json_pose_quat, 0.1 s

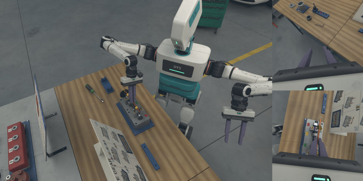R 434 -188 155, 37 16 -92, 79 -57 22, 7. L 485 399 192, 54 19 -82, 21 -97 -10, 50. Base. Camera 1046 186 1025, -59 -33 -73, -44 90 -5
{"right": {"position": [0.434, -0.188, 0.155], "rotation": [0.016, 0.862, 0.464, 0.204], "gripper": 0.007}, "left": {"position": [0.485, 0.399, 0.192], "rotation": [0.076, -0.950, -0.085, -0.289], "gripper": 0.050}, "base": [0.000, 0.000, 0.000]}

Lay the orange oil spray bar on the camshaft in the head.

{"right": {"position": [0.431, -0.187, 0.153], "gripper": 0.000}}
